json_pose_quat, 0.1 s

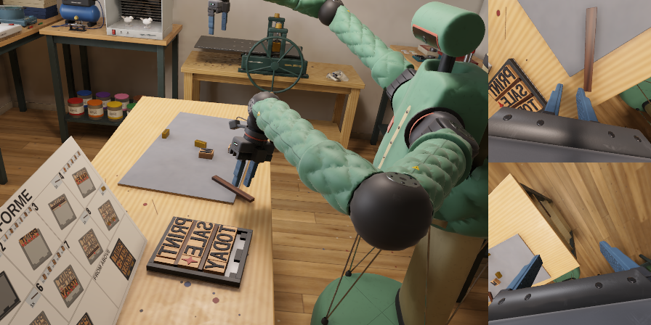R 857 -498 299, 0 0 -100, -22 -98 0, 110. L 582 333 75, 18 19 -96, -73 -63 -26, 27. Base. Camera 456 1272 652, 12 -87 -48, -98 -17 8
{"right": {"position": [0.857, -0.498, 0.299], "rotation": [0.000, 0.994, -0.112, -0.001], "gripper": 0.110}, "left": {"position": [0.582, 0.333, 0.075], "rotation": [0.125, -0.903, 0.410, -0.043], "gripper": 0.027}, "base": [0.000, 0.000, 0.000]}

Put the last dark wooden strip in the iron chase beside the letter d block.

{"right": {"position": [0.857, -0.499, 0.299]}, "left": {"position": [0.565, 0.315, 0.062], "rotation": [0.215, -0.921, 0.318, -0.068]}}
